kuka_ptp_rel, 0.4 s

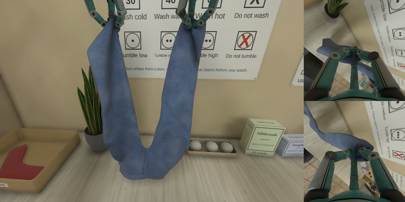R joints 147 5 -103 44 -109 121 -127, 548 -72 1520, 59 0 -81, 45 -83 33, 2, tips 0 -12 146, 9 2 147, -6 3 147. L joints 144 16 -92 52 -124 129 -9, 547 147 1519, 59 0 -81, 81 0 59, 1, tips 0 6 147, 6 -6 146, -11 -7 143. Torso joints 408. Base. Head 4 24. Camera 119 7 1477, 91 6 -41, 7 -100 0

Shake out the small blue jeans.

R: GRIP(38.8)
L: GRIP(36.0)
